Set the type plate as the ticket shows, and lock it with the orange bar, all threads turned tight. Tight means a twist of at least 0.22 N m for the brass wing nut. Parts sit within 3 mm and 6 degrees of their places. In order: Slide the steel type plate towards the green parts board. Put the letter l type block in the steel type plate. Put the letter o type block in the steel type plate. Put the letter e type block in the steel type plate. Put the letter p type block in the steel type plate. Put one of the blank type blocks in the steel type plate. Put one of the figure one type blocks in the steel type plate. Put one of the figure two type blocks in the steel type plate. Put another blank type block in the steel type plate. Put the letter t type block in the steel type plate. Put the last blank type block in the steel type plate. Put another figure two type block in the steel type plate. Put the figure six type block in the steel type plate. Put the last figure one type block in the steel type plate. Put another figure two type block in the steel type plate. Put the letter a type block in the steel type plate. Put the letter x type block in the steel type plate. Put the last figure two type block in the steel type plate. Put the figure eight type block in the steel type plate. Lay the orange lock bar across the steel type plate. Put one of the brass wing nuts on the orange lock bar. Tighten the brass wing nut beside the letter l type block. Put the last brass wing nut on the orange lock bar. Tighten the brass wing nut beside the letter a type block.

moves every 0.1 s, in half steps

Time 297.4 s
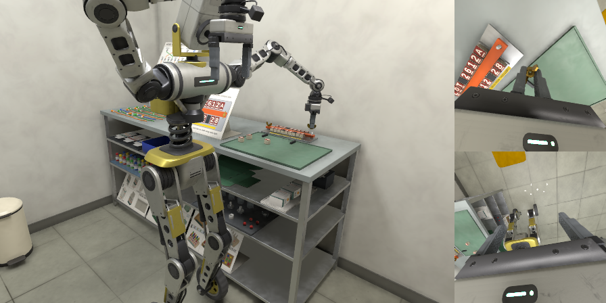C520 R501517436500600500435500424110e432476423 L614595618500600499486499401017e553503615

L536504587503484500500
L528508565503490500500
L517510546502494499500
L511512525502496499500
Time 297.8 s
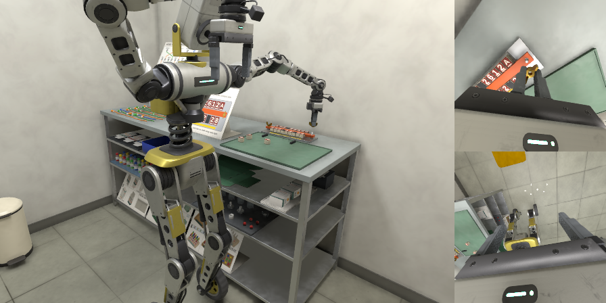C520 R501517436500600500435500424110e432476423 L620596633500600499495499400017e556514616

L505510509
L501508502
L500504500
hold
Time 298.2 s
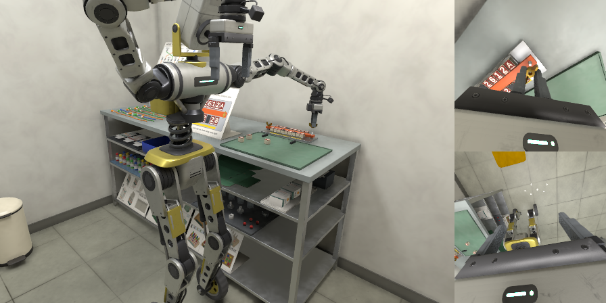C520 R501517436500600500435500424110e432476423 L621598634500600500496500400017e556516616

hold
hold
L500512500
L500522500
L500528500
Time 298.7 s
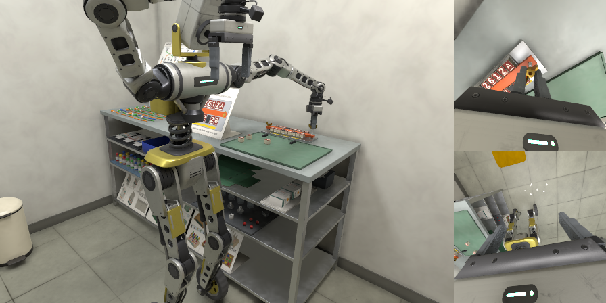C520 R501517436500600500435500424110e432476423 L621601634500600500496500400017e556518616

L501526502
L500522500
L500516500
L500516500
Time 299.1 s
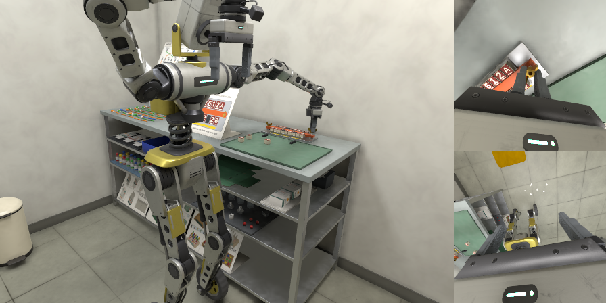C520 R501517436500600500435500424110e432476423 L621605634500600500496500400017e557522616

L500516500
L500512500
L500508500500506500500
L500506500500536500500
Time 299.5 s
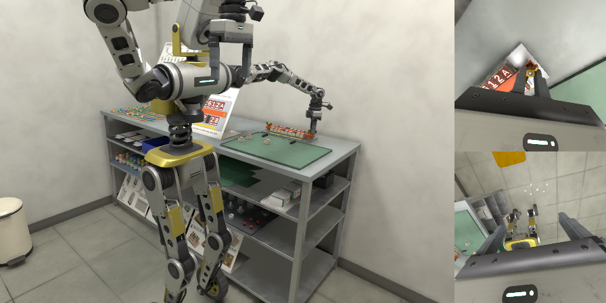C520 R501517436500600500435500424110e432476423 L621607634500600500494500400017e557524616

L500506500500568500500
L500506500500590500500
L500506500500594500500
L498506501500562500500
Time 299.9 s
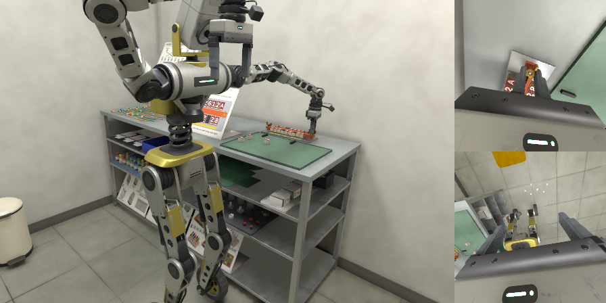C520 R501517436500600500435500424110e432476423 L621607634500600500441500419017e557525616

L498506501500524500500
hold
hold
L500506500501500502527
